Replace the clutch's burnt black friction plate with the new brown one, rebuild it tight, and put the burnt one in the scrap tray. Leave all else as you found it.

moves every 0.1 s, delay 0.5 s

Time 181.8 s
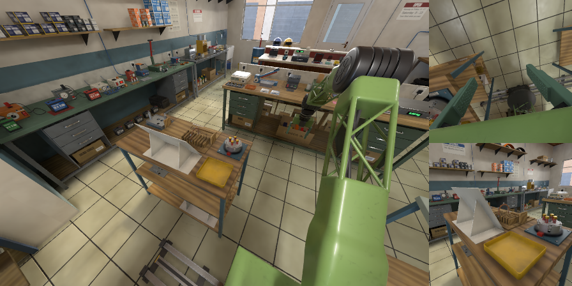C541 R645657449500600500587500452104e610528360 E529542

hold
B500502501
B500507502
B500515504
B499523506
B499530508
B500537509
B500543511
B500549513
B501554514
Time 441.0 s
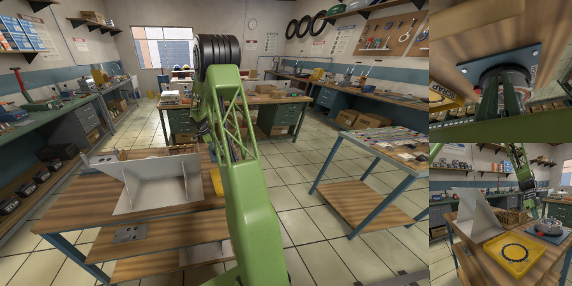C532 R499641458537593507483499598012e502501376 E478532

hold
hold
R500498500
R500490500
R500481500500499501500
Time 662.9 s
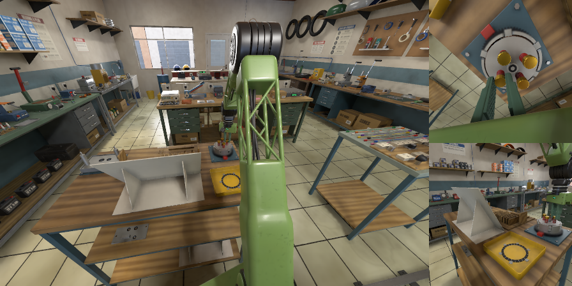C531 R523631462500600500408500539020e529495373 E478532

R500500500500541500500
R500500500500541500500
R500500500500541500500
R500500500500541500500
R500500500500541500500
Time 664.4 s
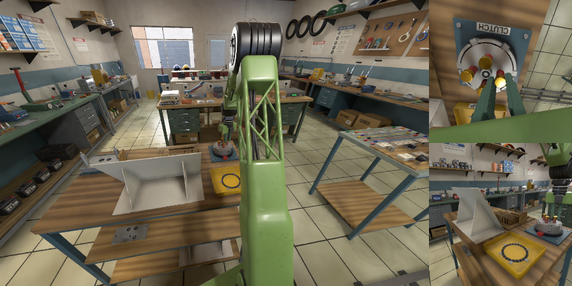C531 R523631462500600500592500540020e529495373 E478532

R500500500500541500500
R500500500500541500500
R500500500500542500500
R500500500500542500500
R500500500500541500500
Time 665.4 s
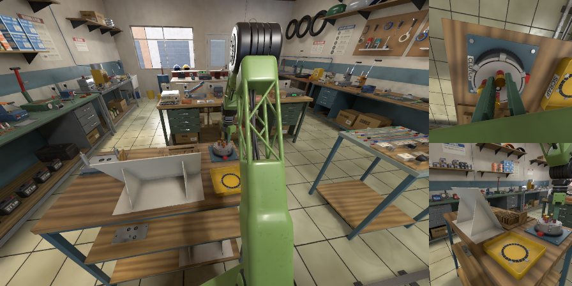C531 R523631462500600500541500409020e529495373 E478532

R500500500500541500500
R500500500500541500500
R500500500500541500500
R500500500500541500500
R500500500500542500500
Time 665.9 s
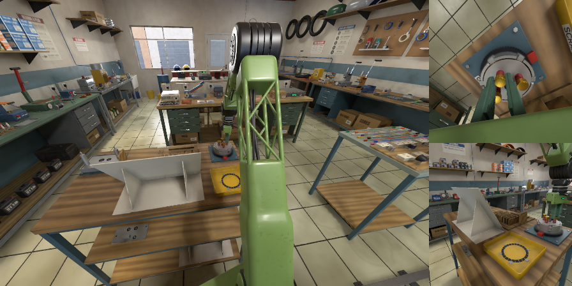C531 R523631462500600500466500406020e529495373 E478532

R500500500500534500500
R500500500500517500500
hold
hold
R500500500500500500510
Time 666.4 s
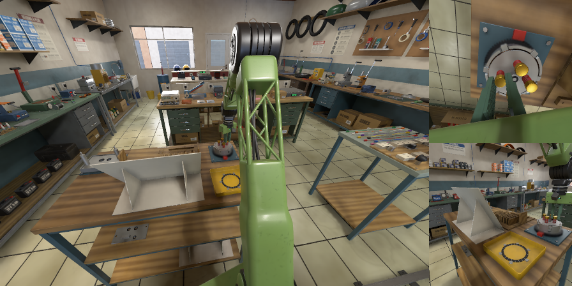C531 R523631462500600500410500457020e529495373 E478532

R500500500500500500508
hold
hold
R500500500500498500500
R500500500500485500500
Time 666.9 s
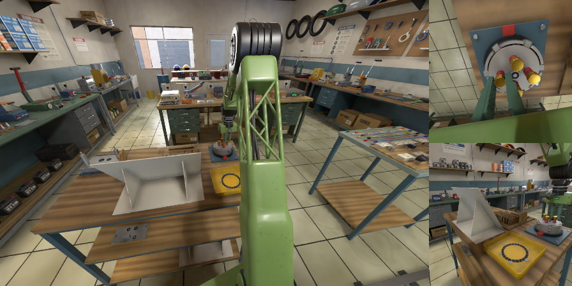C531 R523631462500600500404500471021e529495373 E478532

R500500500500469500500
R500500500500461500500
R500500500500459500500
R500500500500459500500
R500500500500459500500
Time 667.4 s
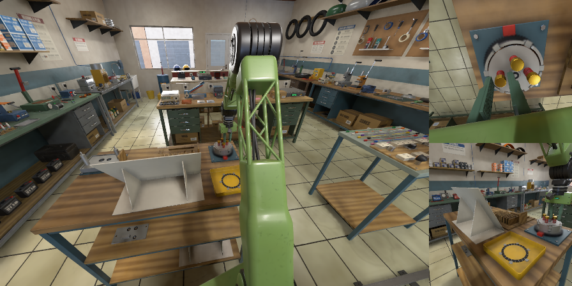C531 R523631462500600500407500462028e529495373 E478532

R500500500500459500500
R500500500500459500500
R500500500500459500500
R500500500500460500500
R500500500500460500500
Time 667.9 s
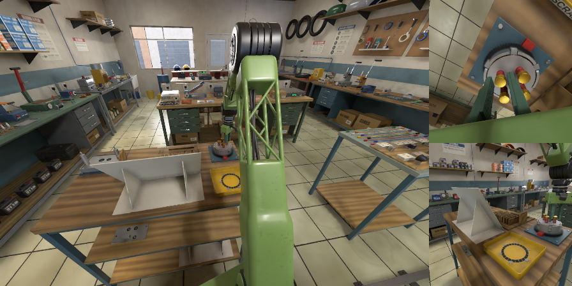C531 R523631462500600500459500409028e529495373 E478532

R500500500500459500500
R500500500500459500500
R500500500500459500500
R500500500500459500500
R500500500500460500500
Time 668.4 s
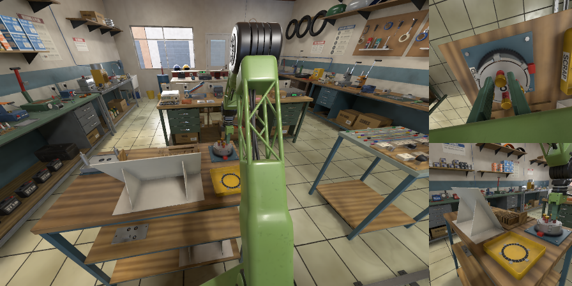C531 R523631462500600500533500406028e529495373 E478532

R500500500500473500500
hold
hold
R500500500500500500472
hold
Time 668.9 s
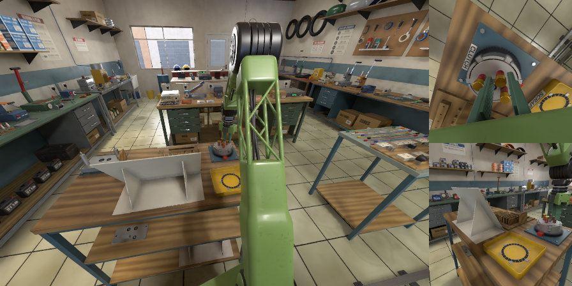C531 R523631462500600500590500456028e529495373 E478532

hold
hold
R500499500500501500500
R500499500500514500500
R500500500500530500500
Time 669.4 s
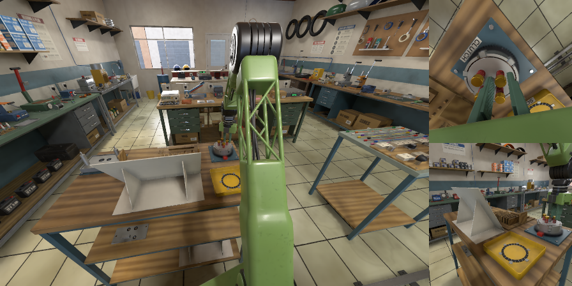C531 R523631462500600500593500464020e529495373 E478532

R500500500500539500500
R500500500500541500500
R500500500500541500500
R500500500500541500500
R500500500500541500500
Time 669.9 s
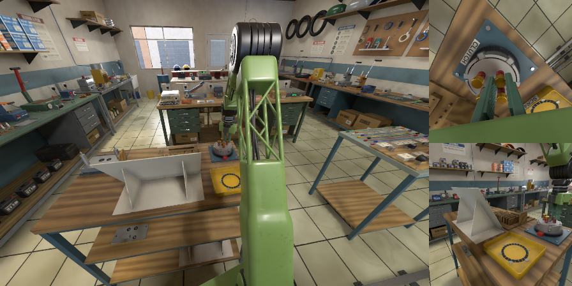C531 R523631462500600500583500445020e529495373 E478532

R500500500500540500500
R500499500500540500500
R500499500500541500500
R500500500500541500500
R500500500500541500500
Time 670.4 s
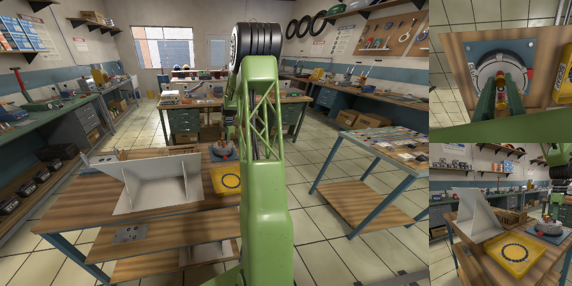C531 R523631462500600500521500402020e529495373 E478532

R500500500500541500500
R500500500500541500500
R500500500500542500500
R500500500500541500500
R500500500500529500500
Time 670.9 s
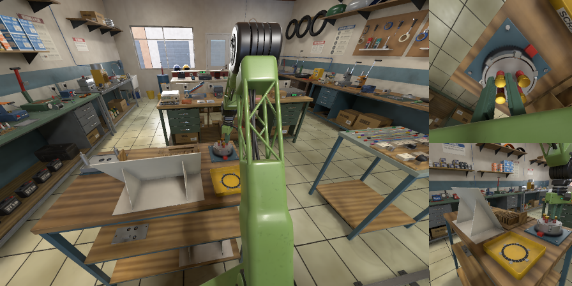C531 R523631462500600500447500415020e529495373 E478532

R500500500500513500500
hold
hold
R500500501500500500530
hold
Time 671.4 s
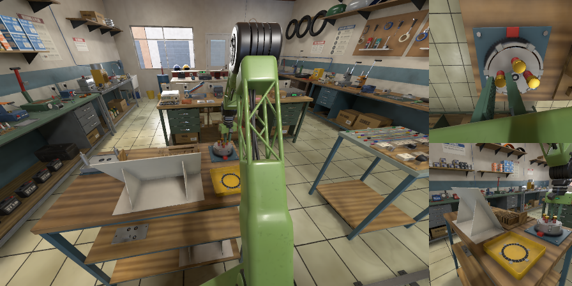C531 R523631462500600500405500468020e529495373 E478532

R500500500
hold
hold
hold
R500497500
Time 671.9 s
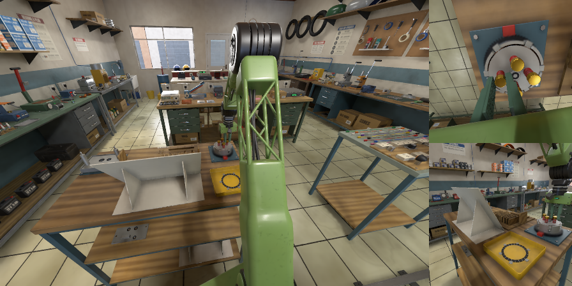C532 R523632462500600500404500471032e529495373 E478532

R500489500
R500480499
R500474498
R500471496
R500471493
R501471490
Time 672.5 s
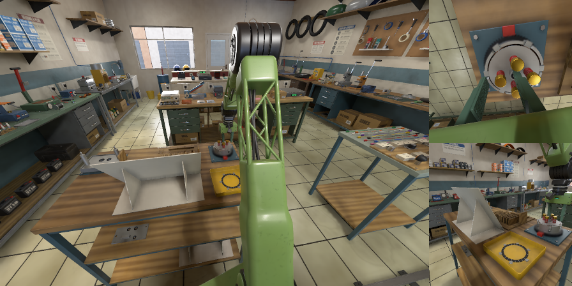C532 R523631462500600500404500471050e529494372 E478532

R501473486
R501474484
R501476482
R501479483
R501485487
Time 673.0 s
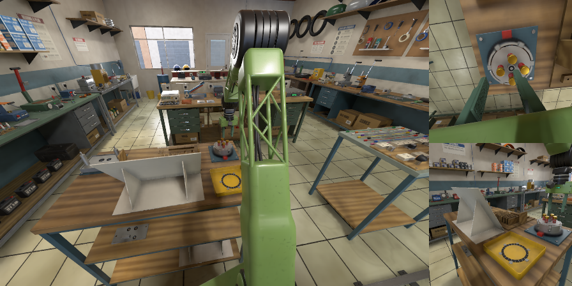C531 R523616460500600500404500471050e530488362 E478532

R501490492
R500496496
hold
hold
hold
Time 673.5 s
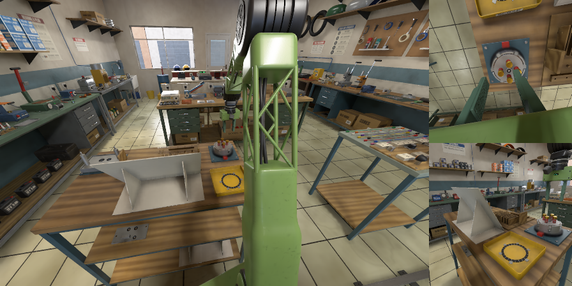C531 R524603451500600500404500471050e531482350 E478532

hold
hold
hold
hold
hold
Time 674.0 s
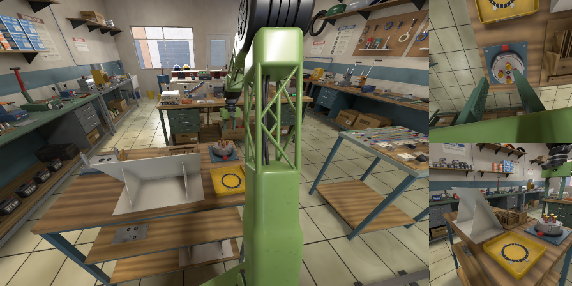C532 R524601449500600500404500471050e531481349 E478532

hold
hold
hold
hold
hold
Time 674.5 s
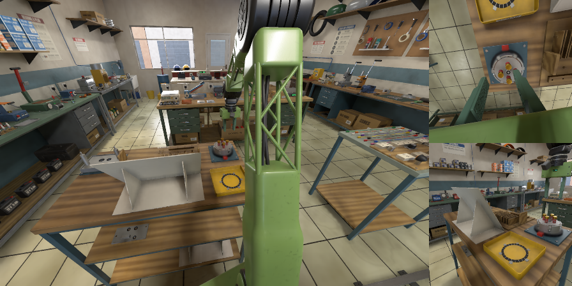C531 R524601449500600500404500471050e531481349 E478532

done
